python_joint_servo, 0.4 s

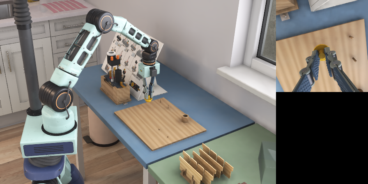R joints -38 38 -2 89 2 52 -79, 470 330 78, 0 1 -100, 91 41 1, 15. Torso joints 409. Base. Camera 188 -1323 1001, 12 87 -48, 99 -13 1
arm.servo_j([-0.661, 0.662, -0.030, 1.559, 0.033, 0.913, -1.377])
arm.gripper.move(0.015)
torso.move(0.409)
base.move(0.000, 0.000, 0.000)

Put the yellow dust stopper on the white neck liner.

arm.servo_j([-0.657, 0.550, -0.018, 1.463, 0.019, 1.124, -1.360])
arm.gripper.move(0.007)
